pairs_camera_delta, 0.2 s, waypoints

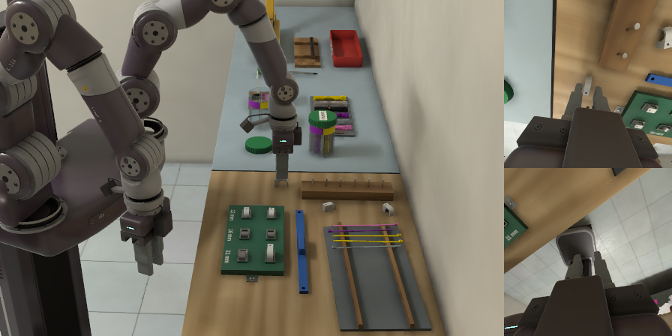R -188 175 1325, 1 87 49, -42 45 -79, 24. L 74 7 1766, 0 87 49, 0 49 -87, 24. Base. Camera 920, 0 -87 -49

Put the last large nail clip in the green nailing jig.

R: position x=+0 y=+0 z=+0 | L: position x=+0 y=+11 z=+8 rotation rx=+0.0 ry=+0.0 rz=+0.1 | base forward=+0 left=+0 turn_left=+0.0
